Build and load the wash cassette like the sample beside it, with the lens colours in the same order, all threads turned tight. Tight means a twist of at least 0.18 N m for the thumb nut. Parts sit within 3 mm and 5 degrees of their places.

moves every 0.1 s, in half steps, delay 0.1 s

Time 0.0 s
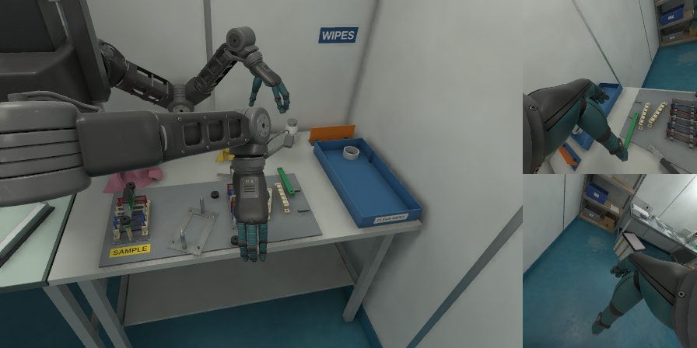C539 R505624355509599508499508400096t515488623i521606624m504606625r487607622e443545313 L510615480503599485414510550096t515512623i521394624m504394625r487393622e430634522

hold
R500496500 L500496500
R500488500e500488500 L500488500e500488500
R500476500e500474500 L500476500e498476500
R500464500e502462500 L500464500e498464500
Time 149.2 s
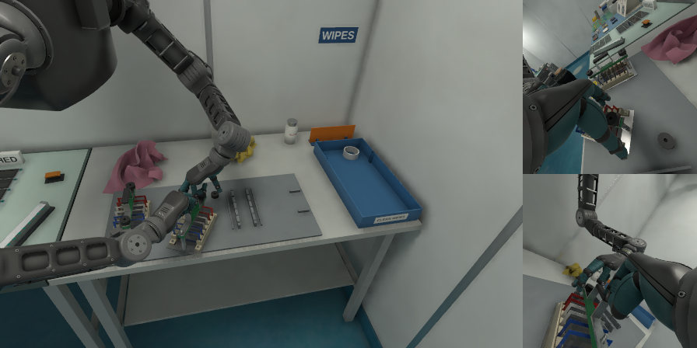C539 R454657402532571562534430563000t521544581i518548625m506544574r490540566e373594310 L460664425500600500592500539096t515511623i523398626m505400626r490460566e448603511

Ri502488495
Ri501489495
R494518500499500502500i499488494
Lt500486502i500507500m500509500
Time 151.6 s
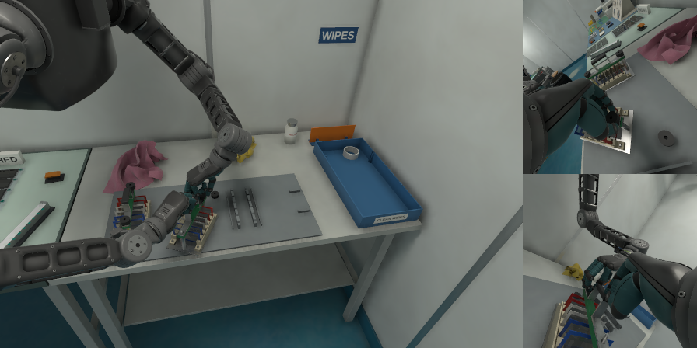C539 R454657402532571563534430562000t521544581i517549625m506544574r490540566e373594310 L461664425500600501595500532019t516471623i524435624m506437623r490458557e449603509

L494502500500528500500r500499499
L494502500502526501500
L494502500501524502500
Ri502488494 L494502502500522500500
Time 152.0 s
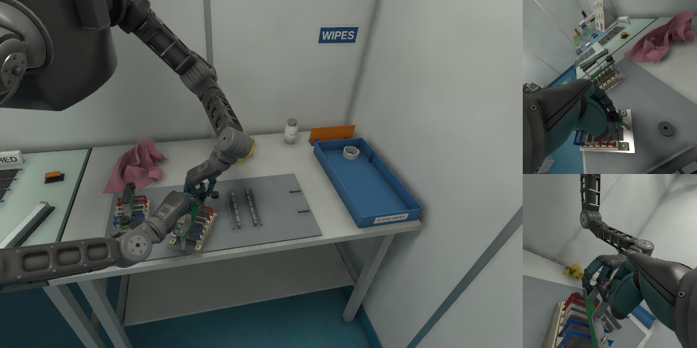C539 R454657402532571563534430562000t521544581i517548625m506544574r490540566e373594310 L461664425500600501599500514019t520470624i523435625m505439623r490457556e452602505

L494502502500522500500t496474489m500507497
Ri502488495 L494502502502524501500
Ri501490496 L494502502502522501500
Ri503486494 L494502502500516500500t494474490i499513496
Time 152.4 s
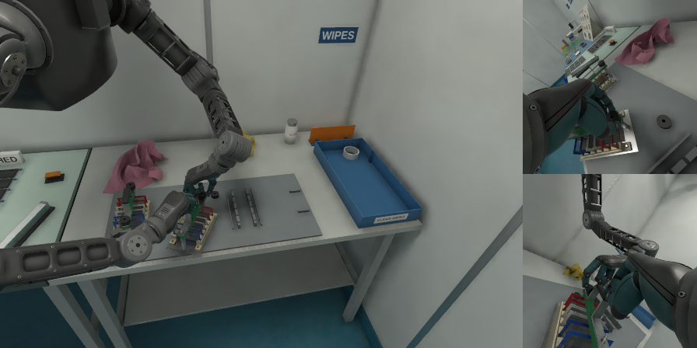C539 R454657402532571563534430562000t521544581i517549624m506544574r490540566e373594310 L461664425500600501600500498018t521470623i523434625m505439623r490457556e454601501

Ri502488495 L495502504500510500500
L495502504500508500500t492474490m501506497
L495502504500510500500
L495502504501510502500t491474490
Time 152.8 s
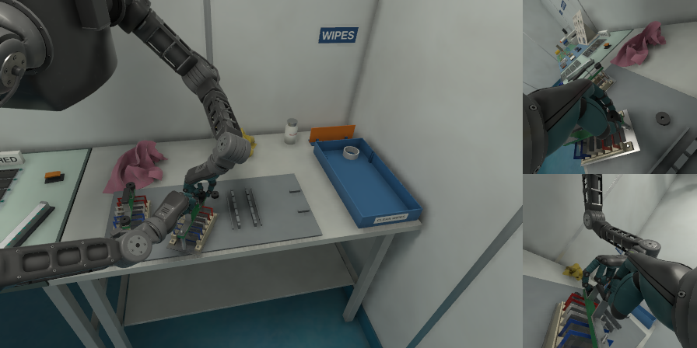C539 R454657402532571563534430562000t521544581i517549625m506544574r490540566e373594310 L461664425500600501600500492018t521470623i524434625m505439623r490457556e455600500

L495502504502510501500
L495502504502510499500
L495502504500508500500t489474489i498512496
L499500502500500500500
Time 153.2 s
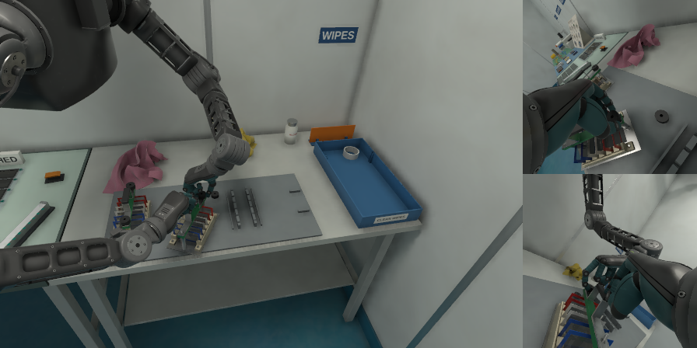C539 R454657402532571563534430562000t521544581i517549625m506544574r490540566e373594310 L461664425500600501599500486018t521470623i524434625m505439623r490457556e455600499

L498500501
hold
Lt490475490i499513496
hold
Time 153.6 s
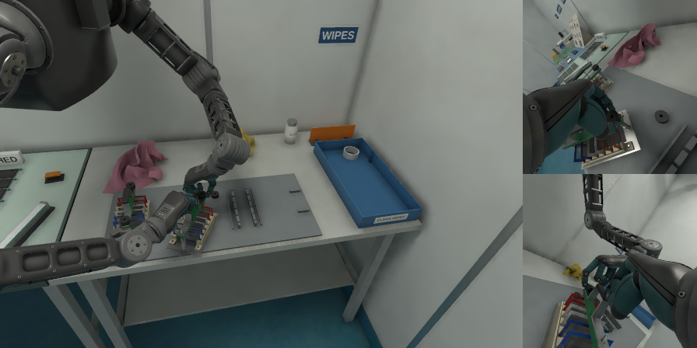C539 R454657402532571563534430562000t521544581i517548625m506544574r490540566e373594310 L461664425500600501599500488019t519470623i523434625m505438623r490457556e455600499

Lt492476491
Lt495488497i499506499m500504499
Lt500501500i499500500m500499500
Lt500502500i500497500m500497500
Lt499504500i500496500m500495500
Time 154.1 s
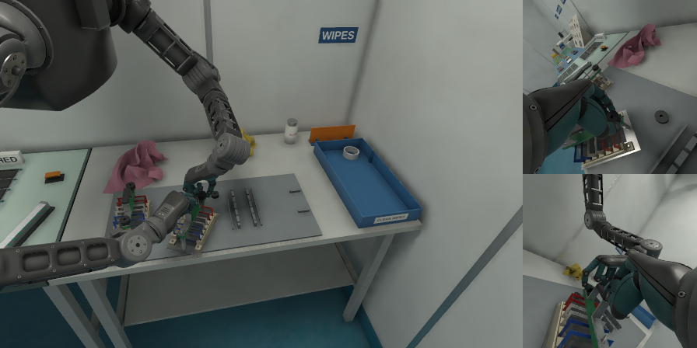C539 R454657402532571563534430562000t521544581i517548625m506544574r490540566e373594310 L461664425500600501599500487021t520471624i523433625m505438623r490457556e455600499

Lt497509500i500491500m500490501r500501503
Lt495510500i500495500r500502506
Lt496506500m501494501r500503506
Lr500501506
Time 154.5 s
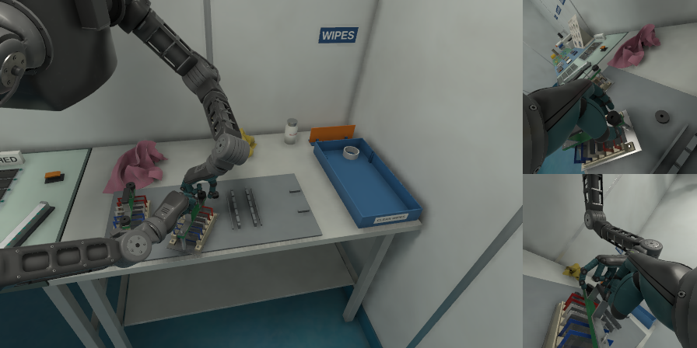C539 R454657402532571563534430562000t521544581i517549625m506544574r490540566e373594310 L460664425500600501599500487039t517481624i523426625m505428624r490459560e455600499

R498510499 L501494502r500500504
R499498498e488500503 L501486502r500500503
R499484498i502488494e482496503 L498478501r500500502
R499472498i503489495e483490499 L498474499
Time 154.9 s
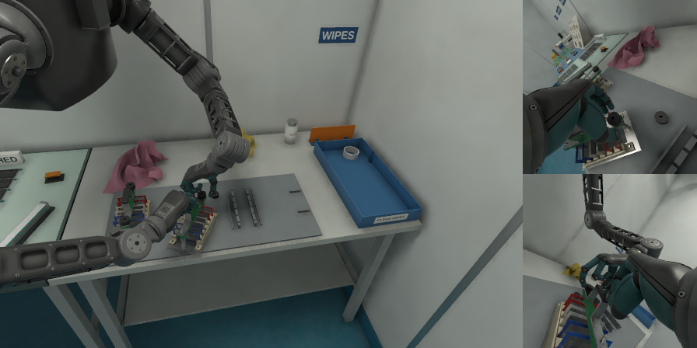C539 R454656402531572562535430563000t521544581i518543623m506544574r490540566e373594310 L461662425500600501599500487040t515481624i523426625m506426625r490460565e456600499

R499474498i500498499e489490497 L499480498
Ri498508504
Ri498509504
R500500500i498508503 L500500500
